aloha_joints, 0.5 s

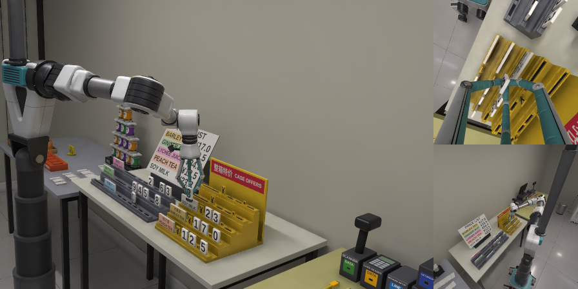R joints 56 95 -80 125 74 -66 49, 378 -503 176, 7 -2 -100, 96 -26 8, 3, tips 0 -13 199, 5 3 199, -4 3 199. Torso joints 524. Base. Camera -898 -1525 774, 79 56 -24, 59 -80 6
[0.973, 1.652, -1.388, 2.180, 1.298, -1.157, 0.856, 0.02, 0.000, -0.013, 0.199, 0.005, 0.003, 0.199, -0.004, 0.003, 0.199, 0.524, 0.000, 0.000, 0.000]

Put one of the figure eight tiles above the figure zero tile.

[1.068, 1.716, -1.438, 1.849, 1.496, -1.129, 0.422, 0.01, 0.000, -0.002, 0.196, -0.009, -0.005, 0.193, 0.009, -0.005, 0.193, 0.523, 0.000, 0.000, 0.000]
